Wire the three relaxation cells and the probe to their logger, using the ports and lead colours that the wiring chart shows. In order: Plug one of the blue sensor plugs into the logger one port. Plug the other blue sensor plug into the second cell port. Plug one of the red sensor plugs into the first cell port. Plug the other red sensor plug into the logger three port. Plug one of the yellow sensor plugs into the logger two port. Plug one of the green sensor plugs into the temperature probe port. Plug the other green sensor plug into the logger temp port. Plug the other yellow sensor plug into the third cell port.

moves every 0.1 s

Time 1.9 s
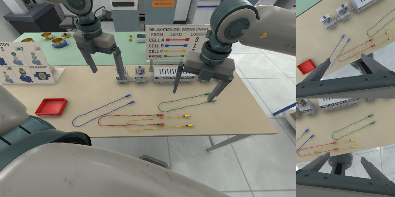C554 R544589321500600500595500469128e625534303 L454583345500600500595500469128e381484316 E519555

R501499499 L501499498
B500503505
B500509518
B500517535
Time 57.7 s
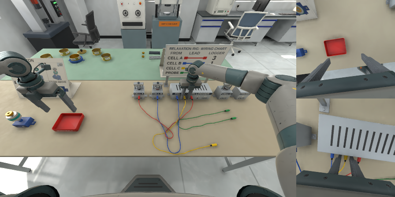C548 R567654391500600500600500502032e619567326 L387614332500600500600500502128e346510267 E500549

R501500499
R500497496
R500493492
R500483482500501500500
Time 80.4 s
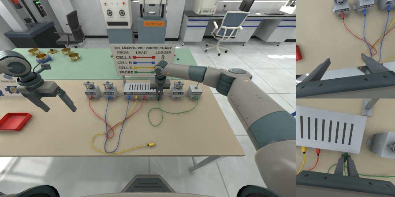C548 R517654387500600498600500502013e585570340 L387614332500600500600500502128e346509267 E500549

R501499508
R502498508
R502498509
R502498509
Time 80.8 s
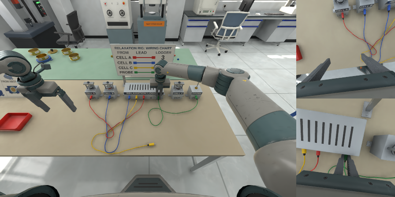C548 R517654389500600498600500502013e584570340 L387614332500600500600500502128e346509267 E500549

R502498510
R502498512
R502498514
R502498512
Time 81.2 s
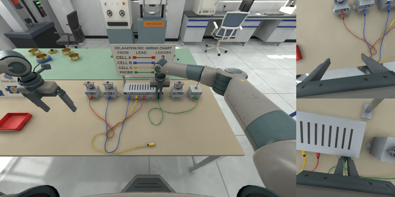C548 R517654391501600497600500502013e582570341 L387614333500600500600500502128e347509268 E500549

R501499500501500500500
R502499500502500500500
hold
hold
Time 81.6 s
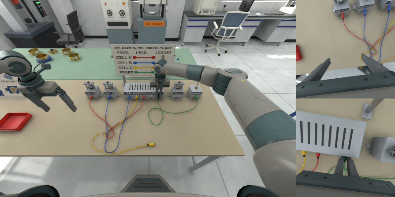C548 R517654391501600497600499502013e582570340 L387614333500600500600500502128e347509267 E500549

hold
hold
R502498499502501501500
R502498497
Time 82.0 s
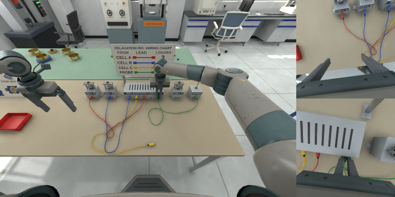C548 R517654391501600498600499502013e583570340 L387614332500600500600500502128e346509267 E500549

hold
R502498497501500500500
hold
hold
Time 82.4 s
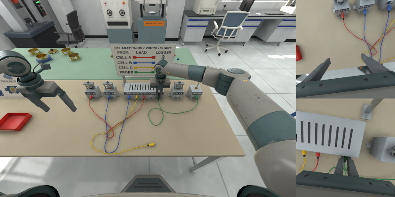C548 R517654390500600500600500502013e585570339 L387614332500600500600500502128e346509266 E500549

hold
R501498498500500500500
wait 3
R501499498500500500519
hold
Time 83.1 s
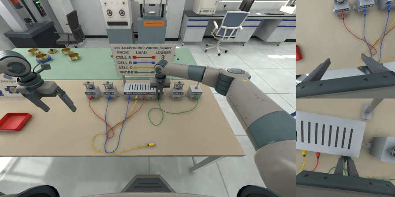C548 R517654390500600500600500503013e585570339 L387614332500600500600500502128e346509266 E500549

hold
R501499499
R501498498
R501495494500501500500
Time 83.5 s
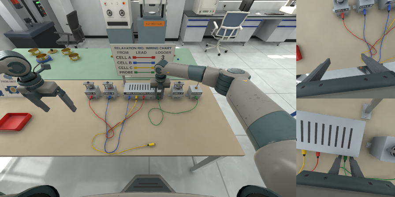C548 R517654390500600500600500502032e585570340 L387614332500600500600500502128e346509267 E500549

R501489486
R501482475500502500500
R500477463500506500504
R497478452499512500500
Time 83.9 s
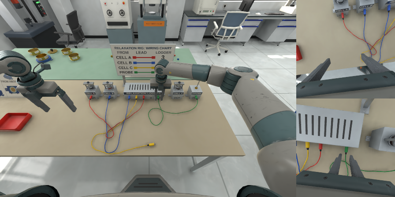C548 R517648382500600500600500498036e589567339 L387614332500600500600500502128e346509267 E500549

R493483442499521500500
R489490432499530500500
R487496424499538500500e511515493
R485499419499542500500e506523493
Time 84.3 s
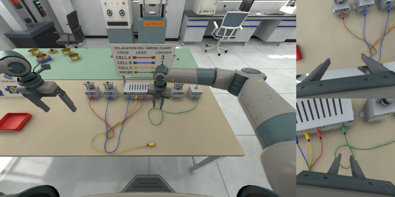C548 R514645359500600500593500464036e595568337 L387614332500600500600500502128e346509267 E500549

R485500416499545500500e499526494
R484500415499545500500e494527495
R484499415499546500500
R484500416499545500500
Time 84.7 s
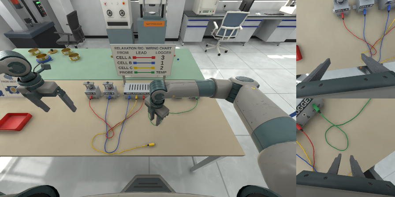C548 R509645332500600500563500422036e594577335 L387614332500600500600500502128e346510267 E500549

R484500420499543501500
R487500430499537501500
R490499445499530500500
R494499463499520500500e482512500
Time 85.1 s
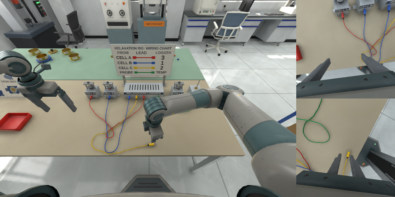C548 R505645311499600500529500404036e587587334 L387614332500600500600500502128e346509267 E500549

R496499478499512500500e488502503
Re495497503
hold
hold
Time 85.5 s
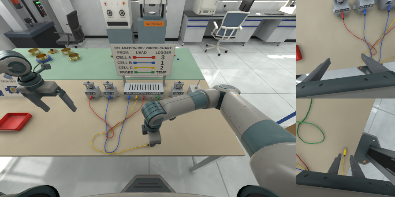C548 R504645306500600499519500402036e584587335 L387614332500600500600500502128e347509267 E500549

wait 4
R500500500
hold
hold
hold
R501502499
R500506500500501500500
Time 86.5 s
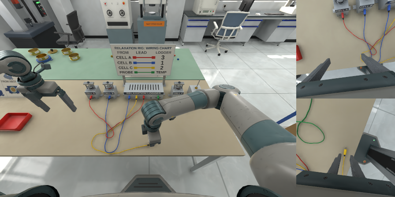C548 R504645306500600499519499402036e583587335 L387614332500600500600500502128e346509267 E500549

R500516501
R500526501
R501534500500501500500
R501537499
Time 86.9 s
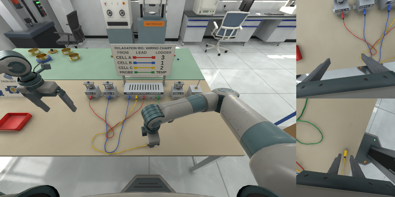C548 R504653307500600499518499402036e584592333 L387614332500600500600500502128e347509267 E500549

R501531499
R501522499
hold
R501504499
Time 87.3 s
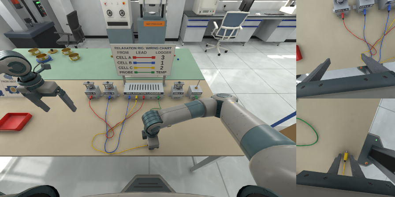C548 R504661307500600499518499402036e585596330 L387614332500600500600500502128e346509267 E500549

hold
R500500499501500500464
hold
hold
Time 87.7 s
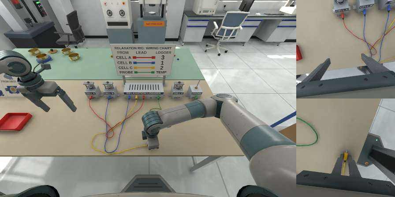C548 R504662307500600500518500402013e585597330 L387614332500600500600500502128e346509267 E500549

hold
R501499499
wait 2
R501495499
R501489500
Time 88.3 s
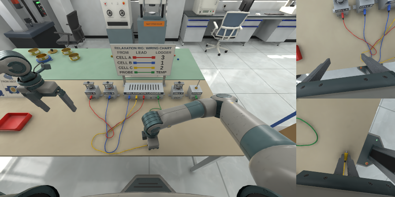C548 R504662307500600500518500402012e585597330 L387614332500600500600500502128e346509267 E500549

R502475501500499501500
R505464505500497500500
R513459514500491500500
R521463525500485500500
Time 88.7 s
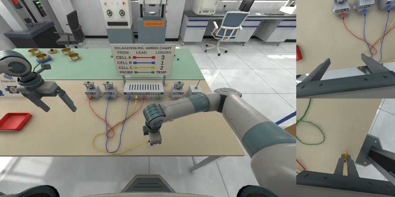C548 R506650310500600500524500403012e586590333 L387614332500600500600500502128e347509267 E500549

R532475540499476500500
R541486553499469500500
R549494563500464500500
R553497568500462500500
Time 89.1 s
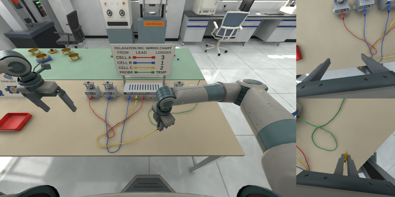C548 R519646328500600499556499417012e601578332 L387614332500600500600500502128e346509267 E500549

R554498569501460500500
R554498570501459500500
R555499570501459500500
R555499570501459500500
